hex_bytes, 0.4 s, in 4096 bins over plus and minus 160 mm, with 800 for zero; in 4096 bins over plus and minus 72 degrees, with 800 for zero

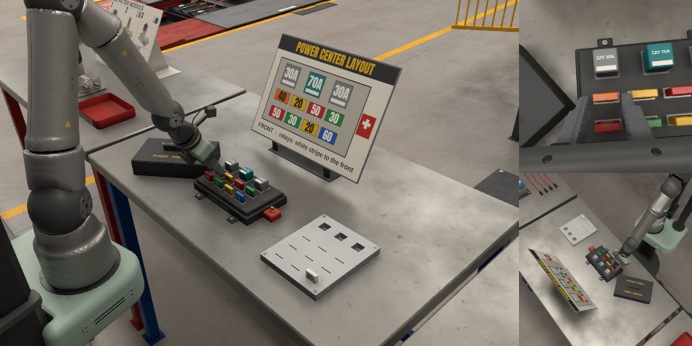R -156 702 1125, 38 87 33, 65 1 -76, 35. Base. Camera 767, -3 54 84, 100 5 0

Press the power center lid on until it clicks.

89372763A8337CBA73AE6800800800
